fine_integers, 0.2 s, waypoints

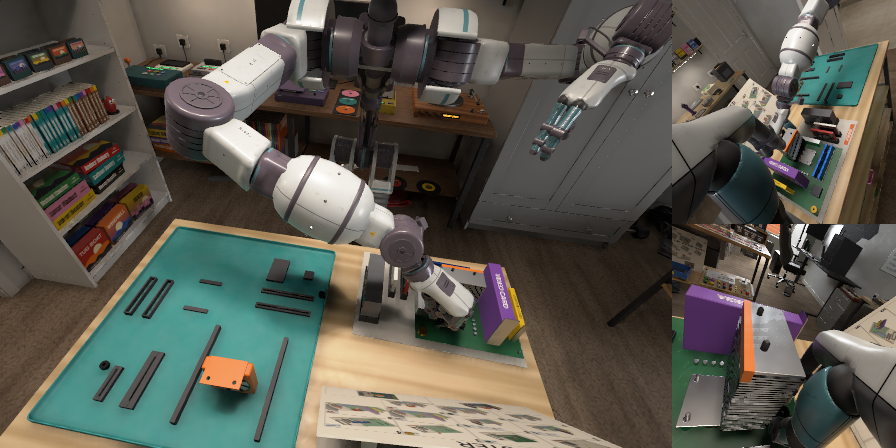R 625 242 60, -8 12 -99, 47 88 7, 9, tips 22 37 153, 25 77 155, 9 56 79. L 330 429 385, 0 0 -100, -77 64 0, 119, tips 21 12 152, 34 -127 155, 9 -129 155. Base. Camera 1056 16 694, -74 -7 -67, -15 99 7
62505,24153,5983,-7341,-29383,-1492,858,2237,3727,15256,2461,7686,15480,910,5564,7891,33042,42854,38542,-13283,28456,-56,11900,2102,1207,15236,3382,-12666,15474,858,-12854,15461,0,0,0

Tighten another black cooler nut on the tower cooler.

62702,24182,5983,-5013,-29757,-1102,838,2224,3785,15342,2361,7786,15480,910,5564,8591,33043,42870,38524,-13260,28469,-90,11900,2195,1245,15281,3389,-12834,15475,855,-12913,15459,-11,4,2
